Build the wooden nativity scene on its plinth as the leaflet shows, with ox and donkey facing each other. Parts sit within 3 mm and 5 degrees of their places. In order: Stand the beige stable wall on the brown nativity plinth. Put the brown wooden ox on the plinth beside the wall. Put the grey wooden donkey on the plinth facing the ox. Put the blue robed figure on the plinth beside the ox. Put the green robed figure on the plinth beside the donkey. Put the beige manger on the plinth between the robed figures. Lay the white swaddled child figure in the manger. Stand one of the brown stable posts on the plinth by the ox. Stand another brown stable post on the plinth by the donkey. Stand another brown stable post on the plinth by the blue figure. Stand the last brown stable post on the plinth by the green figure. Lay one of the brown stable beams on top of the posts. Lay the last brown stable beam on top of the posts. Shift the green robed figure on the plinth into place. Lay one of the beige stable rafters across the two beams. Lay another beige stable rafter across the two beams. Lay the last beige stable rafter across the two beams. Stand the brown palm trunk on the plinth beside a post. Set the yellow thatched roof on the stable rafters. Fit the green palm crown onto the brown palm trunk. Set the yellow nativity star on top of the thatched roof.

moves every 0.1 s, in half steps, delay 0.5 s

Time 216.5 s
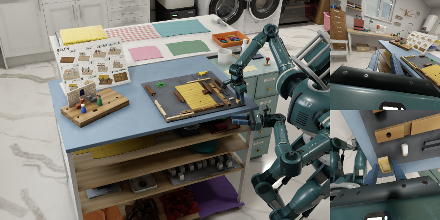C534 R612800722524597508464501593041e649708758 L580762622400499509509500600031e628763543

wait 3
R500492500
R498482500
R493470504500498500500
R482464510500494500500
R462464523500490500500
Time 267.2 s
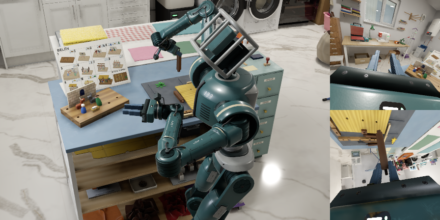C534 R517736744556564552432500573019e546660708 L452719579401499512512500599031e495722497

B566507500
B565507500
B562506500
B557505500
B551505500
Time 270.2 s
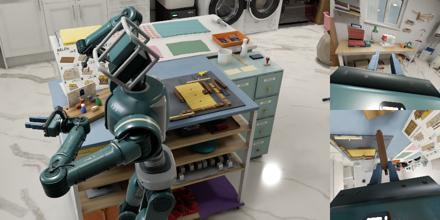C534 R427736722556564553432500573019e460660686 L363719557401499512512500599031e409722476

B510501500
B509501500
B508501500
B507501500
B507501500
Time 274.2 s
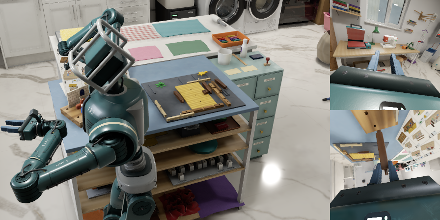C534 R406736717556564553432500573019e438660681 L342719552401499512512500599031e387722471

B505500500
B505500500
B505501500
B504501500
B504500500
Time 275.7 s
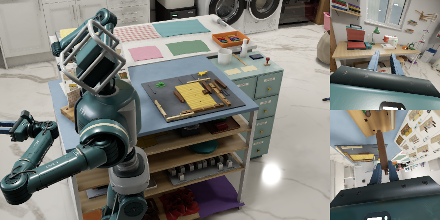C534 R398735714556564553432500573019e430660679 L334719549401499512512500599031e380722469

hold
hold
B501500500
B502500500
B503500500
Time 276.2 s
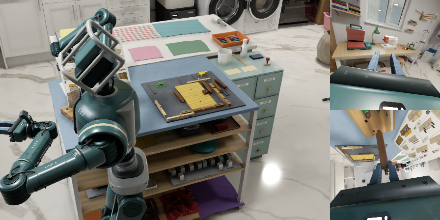C534 R397735714556564553432500573019e430660679 L333719549401499512512500599031e379722468

B504501500
B506501500
B508501500
B509501500
B509501500
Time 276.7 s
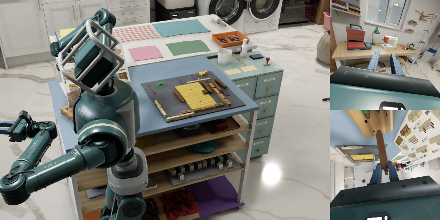C534 R397735714556564553432500573019e429660679 L333719549401499512512500599031e378722468

B509500500
B510501500
B510501500
B510501500
B509501500
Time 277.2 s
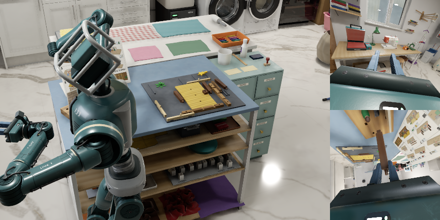C534 R393736713556564553432500573019e425660678 L329719548401500512512500599031e374722467

B508501500
B506500500
B505500500
B504501500
hold
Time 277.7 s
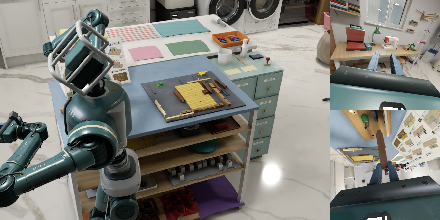C534 R387735712556564553432500573019e420660676 L323719547401499512512500599031e369722466

hold
hold
hold
hold
hold
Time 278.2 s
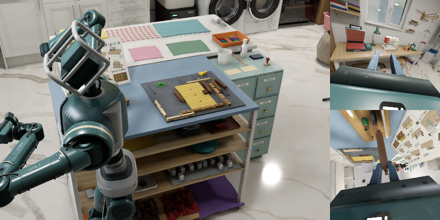C534 R385736711556564553432500573019e417660676 L321719546401499512512500599031e366722465

hold
hold
hold
hold
hold
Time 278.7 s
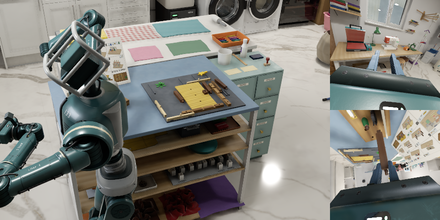C534 R385736711556564553432500573019e417660676 L321719546401499512512500599031e366722465

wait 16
R500502498
R493510489
R484524477
R471542462
R461558447
R455566439
R452570435
R454568437e419546513
R457564440499500502500e417532495
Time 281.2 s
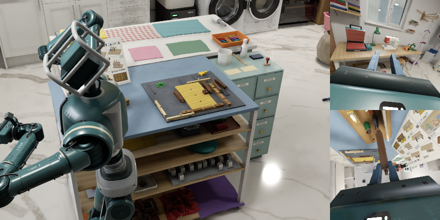C534 R381741706556564553432500573019e412662678 L321719546401499512512500599031e366722465

R468548452
R479532470
R489516486498500500500
hold
R500500500
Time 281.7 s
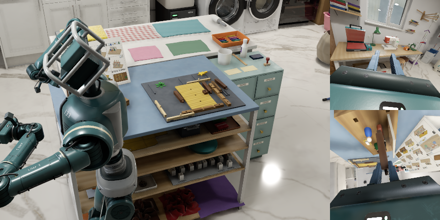C534 R369759689556564553432500573019e390674682 L321719546401500512512500599031e366722465

hold
R499500502
R494502508
R490504517
R481508531
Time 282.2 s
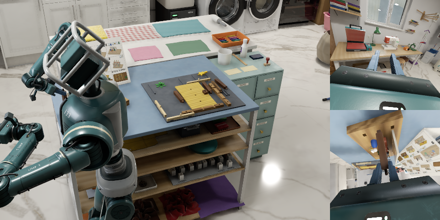C534 R367763685556564552432500573019e385677682 L321719546401499512512500599031e366722465

R475510543
R479512542
R487514534498498500500
R500514525
R506514515
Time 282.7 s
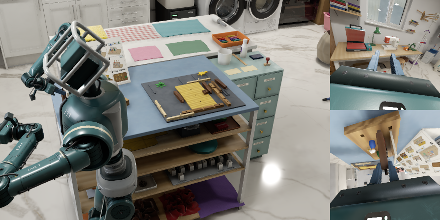C534 R364764689556564552432500573019e384678682 L321719546401499512512500599031e366722465

R506510509
R506506507
hold
hold
hold
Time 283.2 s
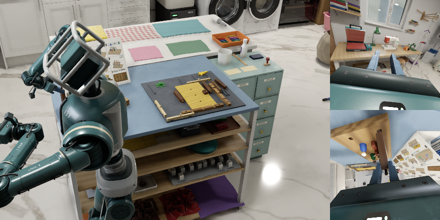C534 R362768697556565552431501573019e384681684 L321719546401499512512500599031e366722465

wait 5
R502500501
R503502503
R505502503500502502500
R505502505502502501500
R503504503
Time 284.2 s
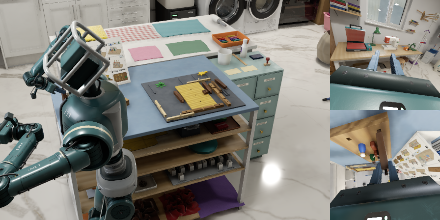C534 R362769698556565552431501573019e385682684 L321719546401499512512500599031e366722465

R502508501
R500510502
R500510500
R500510500
R500512502
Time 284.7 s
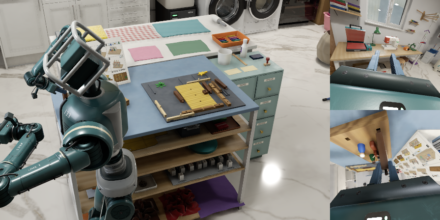C534 R364769699556565552432500573019e386682685 L321719546401499512512500599031e366722465

R500510502
R500510500
hold
hold
R500502502
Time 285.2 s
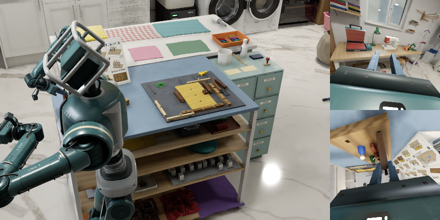C534 R364772699556565552432500573019e385684685 L321719546401499512512500599031e366722465

hold
hold
R500502500500500500510
R500502500500500500509
hold
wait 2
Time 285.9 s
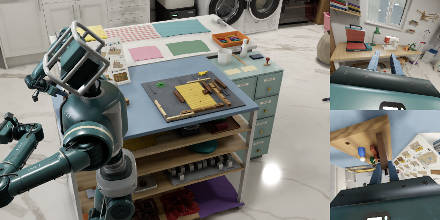C534 R364774699556565552432500573019e384685685 L321719546401499512512500599031e366722465

hold
R500492500
R500482500
R500470500
R502460501
R500452500
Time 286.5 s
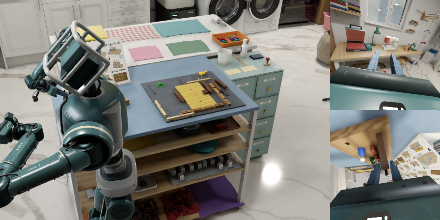C534 R364774699556565552432500573028e384685685 L321719546401499512512500599031e366722465

R500452500500500500506
R495454503500494500500
R487458505497484503500
R475468506493470506500
R463476507489456507500
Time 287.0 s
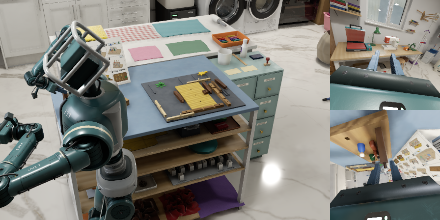C534 R364768699556565552432500573028e387681685 L321719546401499512512500599031e366722465

R454480505487448507500
R450482497485442508500
R452482487483440506500
R453482476482440504500
R457482467482440502500
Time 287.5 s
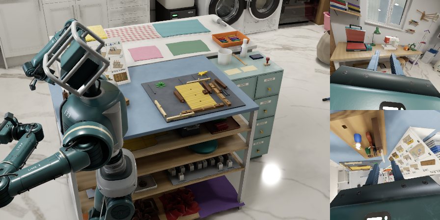C534 R360756700547568556423500564034e393673682 L321719546401499512512500599031e366722465

R461480458482440500500
R470480451483444498500
R477482452485448497500
R483486463487460499500
R490492476491474498500
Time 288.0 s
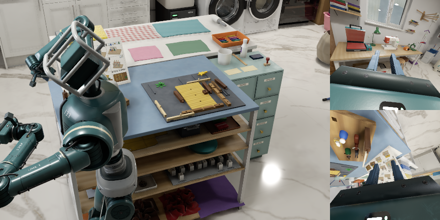C534 R346751696506580560400501509034e407669683 L321719546401499512512500599031e366722465

R495498487496488499500
R499500494
hold
hold
B499500500
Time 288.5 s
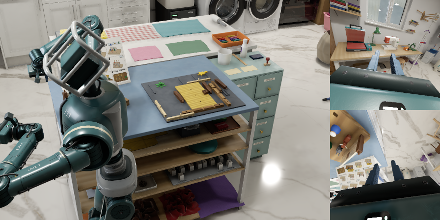C534 R340746686483587546406500466034e415669684 L321719546401499512512500599031e366722465

B491501502
B476503506
R504498501500500500500 B461505509
B452506511
B452505511
B459504510
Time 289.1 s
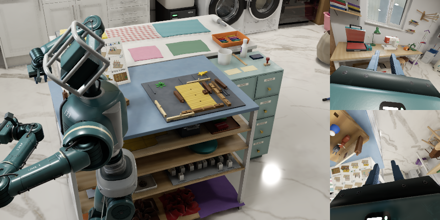C534 R339746684481588543408500461034e416670684 L321719546401499512512500599031e367722465

B473503506
hold
B498500500
B495499500
B489498500
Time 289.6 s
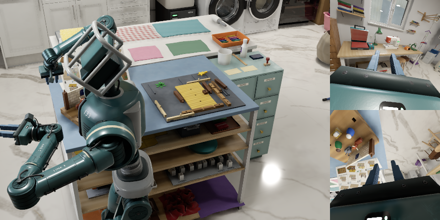C534 R358745681479588543410500457034e435670684 L345719543400499509509500600031e395722464

B483497500
B478496500
R500500500 B474496499
B469495499
B465495499
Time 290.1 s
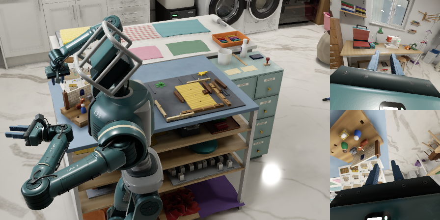C534 R362746681480588543410500457034e440670685 L350720543400500508508500600031e401722464

B461494499
B457493499
B454492499
B450492499
B447492499
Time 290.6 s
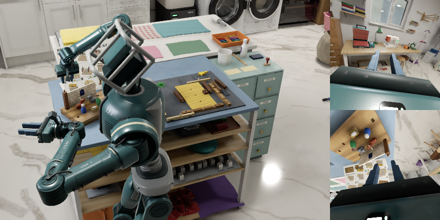C534 R374746686480588543410500457034e451670689 L362719547400500508508500600031e411722469

B444491499
B440491499
B438490499
B435490499
B434489498
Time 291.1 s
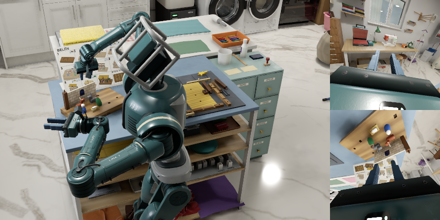C534 R398746695480588543410500457034e475670698 L385719556400500508508500600031e434722477

B432489498
B430489498
B428489499
B428489499
B427488499
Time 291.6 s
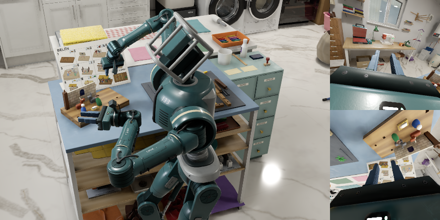C534 R434746707480588543409500458034e514670711 L420719569400499509509500600031e472722491

B427488498
B427488498
B427489498
B427489499
B428489499
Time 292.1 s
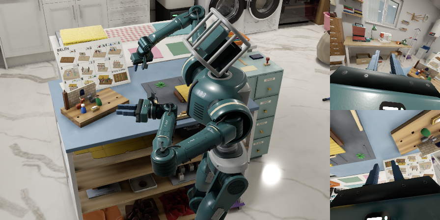C534 R468745719480588543409500458034e545670722 L454719581400499509509500600031e502722502

B429489498
B431489498
B433489499
B435489499
B438490498
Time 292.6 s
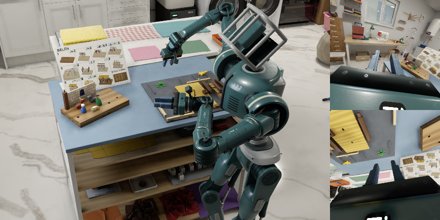C534 R512745735480588543409500459034e592670738 L496719596400499510510500600031e547722518

B440491498
B442491499
B446491499
B449492499
B453493499
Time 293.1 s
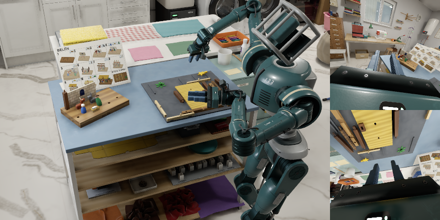C534 R545745746480588543409500459034e621670747 L528719608401499510510500599031e575722528

B457493499
B460493499
B464494499
B469495500
B473496500
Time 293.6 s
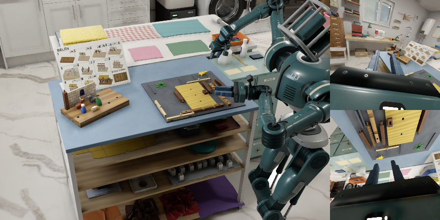C534 R578746757481588543409500460034e656670759 L561719619401499511511500599031e610722540

B478497499
B482497499
B487498500
B491498500
hold
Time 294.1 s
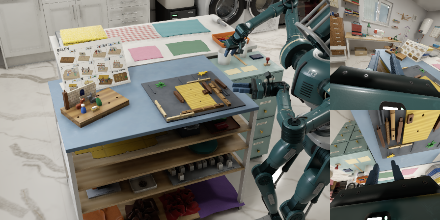C534 R596745763481588543408500460034e672670764 L579719625401499511511500599031e625722545

hold
hold
hold
hold
hold
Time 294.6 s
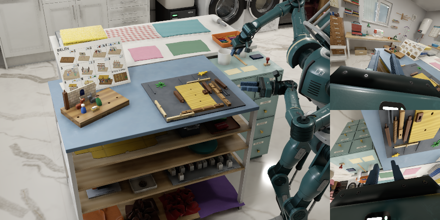C534 R605745766481588543408500460034e681670767 L587719628401499511511500599031e633722548

hold
hold
R500504500 L500504500
R500516500e500516500 L500516500e500516500
R500528500e502530500 L500528500e500530500
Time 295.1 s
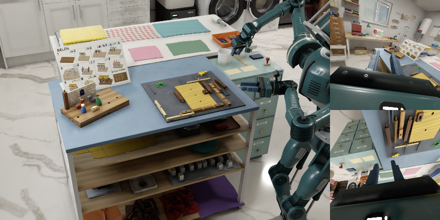C534 R605745766481588543408500460034e681670767 L587719628401499512512500599031e633722548

R500538500e500540500 L500540500e500540500
R500546500e498542500 L500546500e500544500
R500554500e496546501 L500554500e500548500
R500548500e498544500 L500548500e500546500
R500542500e500542500 L500540500e500542500
R500542500e500542500 L500542500e500542500
